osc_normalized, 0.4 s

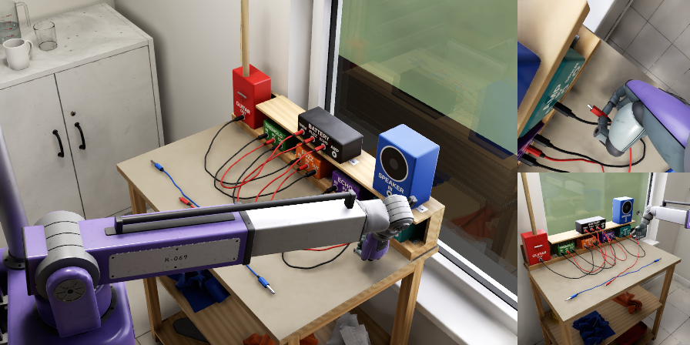R 752 172 890, -21 87 -44, 15 -42 -90, 0, tips 19 38 104, 19 56 103, 7 33 70, -8 29 64, -17 31 57. Base. Camera 146 -955 2053, 23 76 -61, 96 -29 0

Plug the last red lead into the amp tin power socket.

[0.167, 0.048, -0.017, 0.025, 0.025, 0.065, 1.00, 0.000, 0.000, 0.000, 0.000, 0.000, 0.000, 0.000, 0.000, 0.000, 0.000, 0.000, 0.000, 0.000, 0.000, 0.000, 0.000, 0.000, 0.000]
